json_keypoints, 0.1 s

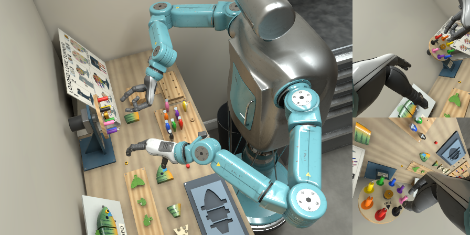R 552 -69 253, 98 2 -19, -16 63 -76, 13, tips 15 27 124, 15 68 125, 6 42 71. L 535 186 264, 45 -25 -86, -74 43 -51, 96, tips 15 12 123, 21 -106 124, 4 -106 125. Base. Camera 550 783 1182, -13 -61 -78, -95 29 -8
{"right": {"points": [434.4, -70.7, 276.3, 554.8, -79.3, 265.6, 549.5, -58.4, 240.6], "thumb": [15.3, 27.0, 124.1], "index": [15.2, 67.5, 125.5], "middle": [6.5, 42.4, 71.2]}, "left": {"points": [481.1, 215.8, 367.0, 492.4, 211.3, 234.3, 578.1, 160.8, 294.0], "thumb": [15.2, 12.0, 123.1], "index": [21.2, -105.7, 124.2], "middle": [4.1, -106.2, 125.3]}, "base": [0.0, 0.0, 0.000]}

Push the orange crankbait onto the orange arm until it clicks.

{"right": {"points": [420.9, -79.4, 284.7, 536.6, -85.1, 249.3, 525.1, -67.4, 224.1], "thumb": [15.5, 27.1, 124.1], "index": [15.1, 67.3, 125.4], "middle": [6.3, 42.4, 73.3]}, "left": {"points": [481.1, 215.7, 366.9, 492.4, 211.2, 234.2, 578.1, 160.7, 293.9]}, "base": [0.2, 0.0, 0.000]}
